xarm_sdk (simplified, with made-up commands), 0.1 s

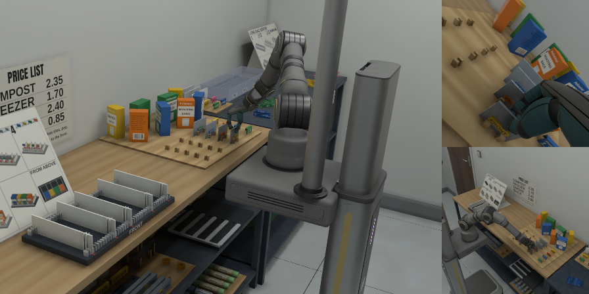R 403 -382 59, 0 1 -100, 100 -4 0, 0, tips 12 32 105, 17 44 104, 5 44 104. Base. Camera -379 1437 757, 39 -85 -36, -90 -44 6
arm.set_servo_cartesian([403.3, -382.0, 59.2, -180.0, -0.3, 87.5])
arm.set_gripper_position(0)
arm.move_thumb(11.8, 32.1, 104.5)
arm.move_index(16.7, 44.2, 104.2)
arm.move_middle(4.6, 43.9, 103.8)
base.move(0.0, 0.0, 0.0)

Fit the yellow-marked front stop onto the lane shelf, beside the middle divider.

arm.set_servo_cartesian([403.4, -382.1, 59.3, -180.0, -0.3, 87.5])
arm.move_thumb(13.4, 41.7, 101.1)
arm.move_index(17.1, 40.2, 102.0)
arm.move_middle(4.0, 39.5, 100.6)
base.move(0.0, -0.1, 0.0)
